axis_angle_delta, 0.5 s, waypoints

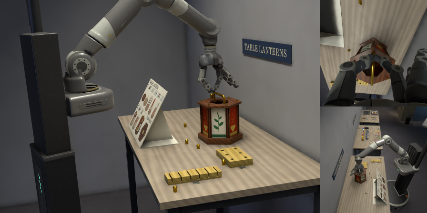R 685 -39 233, 0 -1 -100, 98 -22 0, 0, tips 0 -9 175, 30 119 162, 0 9 179, -30 115 165. Base. Camera -483 -1592 614, 48 85 -23, 86 -50 -6

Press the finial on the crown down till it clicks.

position: 0.0 -0.1 -1.6; thumb: 0.0 0.5 -0.2; index: 0.0 -0.5 0.4; middle: 0.0 -1.2 -0.5; ring: 0.0 -0.6 0.4
base: 0.0 0.0 0.0
